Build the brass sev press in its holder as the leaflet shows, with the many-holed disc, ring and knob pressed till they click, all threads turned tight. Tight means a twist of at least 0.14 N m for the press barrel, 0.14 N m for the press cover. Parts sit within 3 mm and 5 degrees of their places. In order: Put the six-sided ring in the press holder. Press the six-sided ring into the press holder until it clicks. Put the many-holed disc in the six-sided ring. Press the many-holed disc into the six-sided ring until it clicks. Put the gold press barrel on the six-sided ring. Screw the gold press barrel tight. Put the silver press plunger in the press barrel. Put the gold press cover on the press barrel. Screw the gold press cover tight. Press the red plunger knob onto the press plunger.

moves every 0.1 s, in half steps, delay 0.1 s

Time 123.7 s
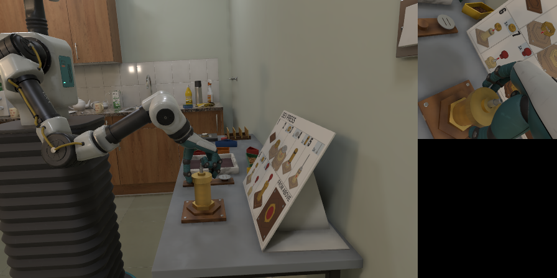C512 R489565444500600498578501563062t515508624i524586626m506585625r490540566l479539559e397540444

R499494501503396500500
R499494501501404501500
R497494503501428501500
R496492504501468501500
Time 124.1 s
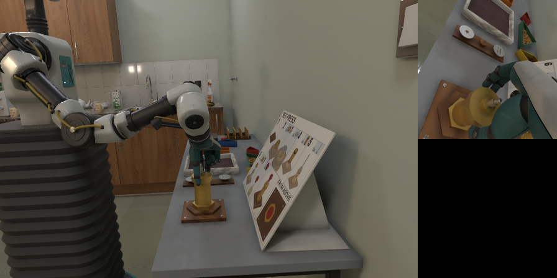C512 R490564444500600500514500599062t515508624i524586626m506585625r490540566l479539560e413527443

R496494501500492500500
hold
hold
Rt500501500m500499500
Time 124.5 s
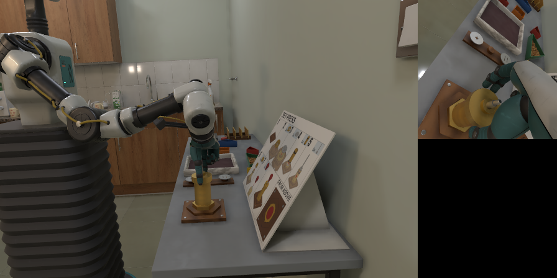C512 R489564444500600500506500600062t515508624i524586626m506585625r490540566l479539560e417523444

Rt500510500i500490500m500495500
hold
Rt500504500i500496500m500495500
Rt499498500m500495500
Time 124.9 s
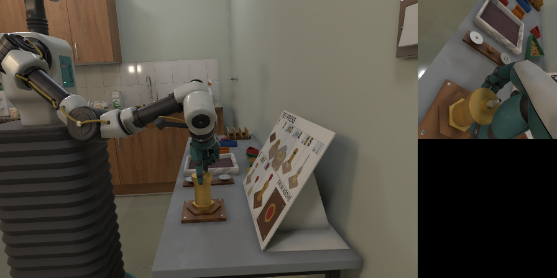C512 R490564444500600500506500600053t516512625i524580626m506582626r490540566l479539560e417523444

Rt500501500i499498500m500499500
Rt500509499i499494499m500497499r500500499l500500499
Rt501517498i499492499m500495498r500500497l501500497
Rt501519497i499491498m500493498
R497496503500524500500r500500497l501501497
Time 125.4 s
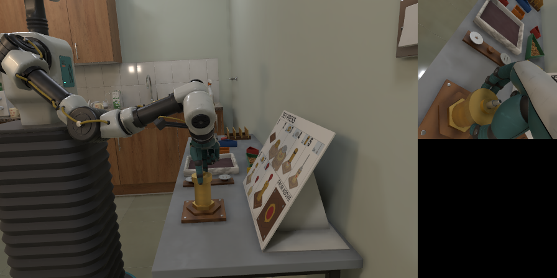C512 R490564444500600500506500600052t515512624i524579626m506580625r490540565l479539559e417523444

R497496503500560500500t501519497i499489498m500491498r500500497l501500497
R497496500500586500500i499490499
R499496501500602500500r500500497l500500498
R499496501500608500500
